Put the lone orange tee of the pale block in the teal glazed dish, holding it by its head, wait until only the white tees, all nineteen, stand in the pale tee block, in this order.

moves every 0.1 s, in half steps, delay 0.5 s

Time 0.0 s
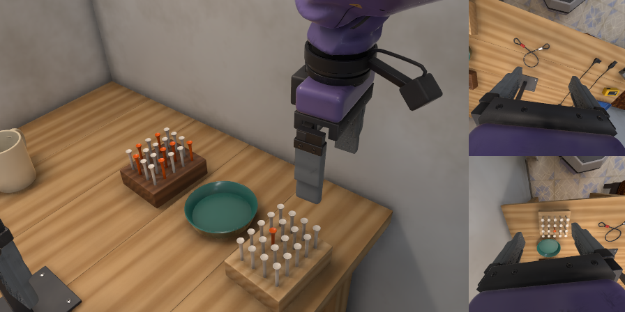C539 R523592351500600500444500417094e531506274 L444582293500600500444500417094e467523212

hold
R498502500500498496500
R492504502498494492492
R486510503495488484500
R478516505493482478486
R472526507493476472500
R468534507491474468484
R466540509490470464500e458536538
R464544510488470462485e464536546
R466548509488470462500e464540546
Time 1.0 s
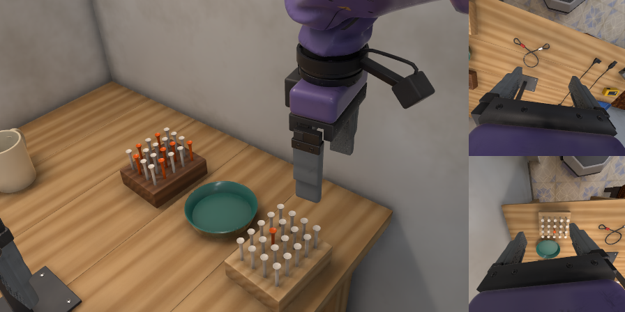C539 R522593352506600498448501415072e528508275 L444582293500600500444500417094e467523212

R466552509490470462491e462544544
R470554509490470462500e458550540
R470554507490470462500e453556534
R474552507490470462500e449562528
R478552507490470462500e453562526
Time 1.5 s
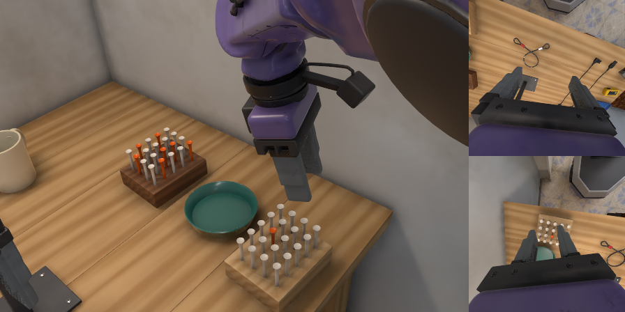C539 R516600354528596494465505406041e520514282 L444582293500600500444500417094e467523212

R482548505490470464500e465554528
R488542505491474468497e473548525
R492532502493478474497e479540519
R496524502495482480500
R498516500495488486500
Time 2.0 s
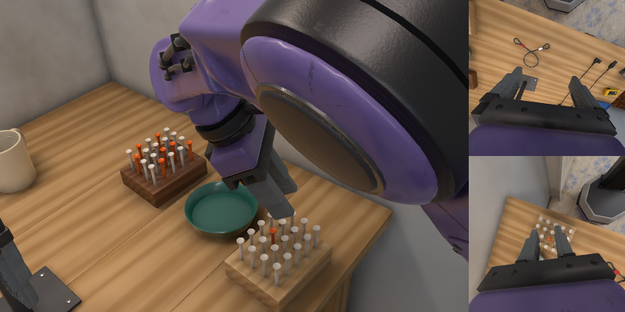C539 R510610355552586496485504401032e512525289 L444582293500600500444500417094e467523212

R498508500498492492500
hold
R500500500
hold
hold
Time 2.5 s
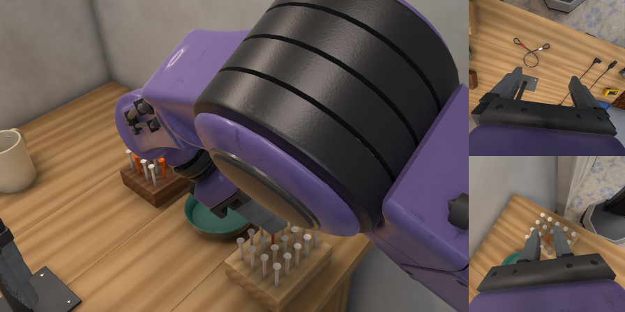C539 R509616356566575500500501400029e508532292 L444582293500600500444500417094e467523212

R500500500500500500495
R502508504
R504516506500498500496
R504524508
R504528506
R502526504
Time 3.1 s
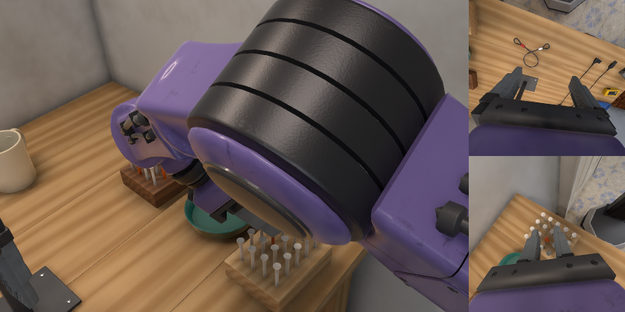C539 R509617356567574501502500400028e507533292 L444582293500600500444500417094e467523212

R500522502
hold
R500510500
hold
hold
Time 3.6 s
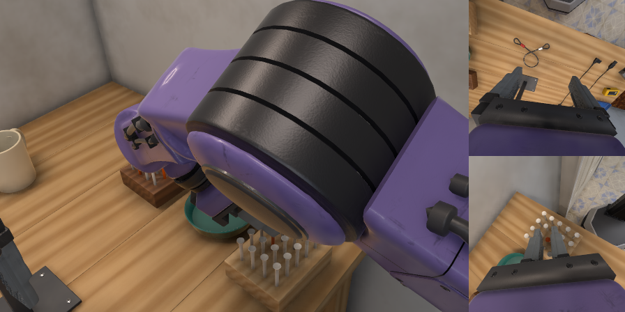C539 R509620357567574501502500400020e507535294 L444582293500600500444500417094e467523212

hold
R500500500500500500495
hold
R500500500500500500495
hold
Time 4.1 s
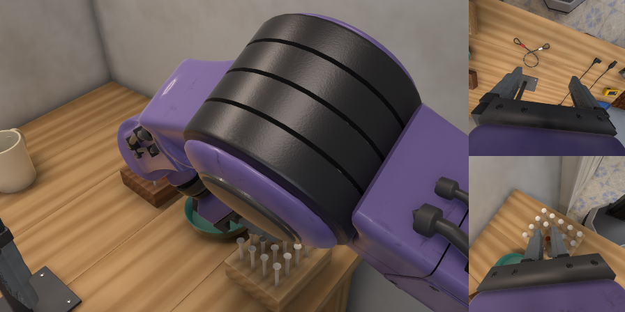C539 R509623357567574502502500400020e506536295 L444582293500600500444500417094e467523212

R500500500500500500497
hold
R500494500
R500486500
R500470500
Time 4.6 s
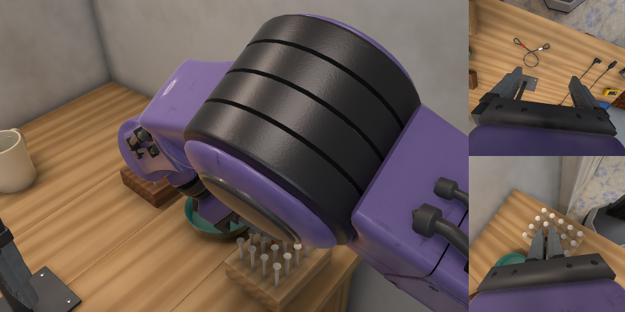C539 R509623357567574502502500400010e506536295 L444582293500600500444500417094e467523212

R500450498
R500428498
R500406498
R502398500
R502404500
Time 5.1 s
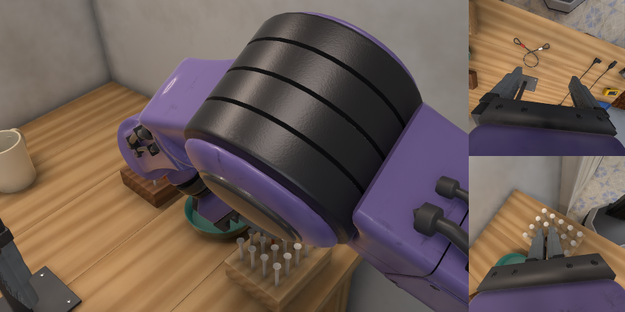C539 R509621357567574502502500400010e507535294 L444582293500600500444500417094e467523212

R502428500
R500456500
hold
hold
hold
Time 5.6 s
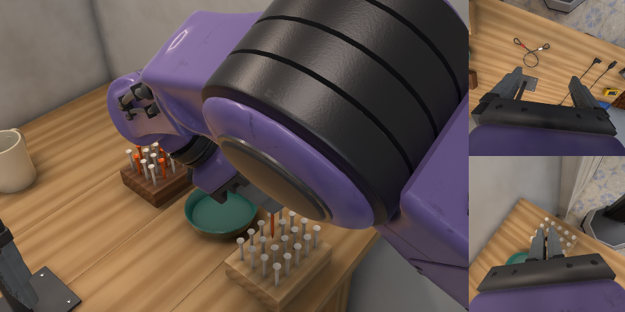C539 R509606357567575502503500400010e510528291 L444582293500600500444500417094e467523212

hold
R496500506500498506500
R491500516499496512500
R485504529495492522500
R480506539491488530500
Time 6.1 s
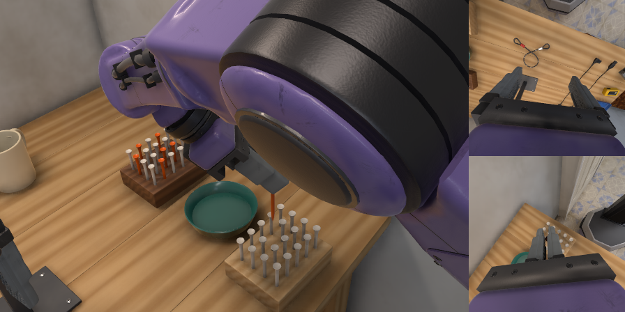C539 R509600357567574502502500400010e512526290 L444582293500600500444500417094e467523212

R474514549490484538500
R470518553490482544500
R468526557490482546500
R466530558490482548500e542496554
R468536557488482549500
R468540555488482549500
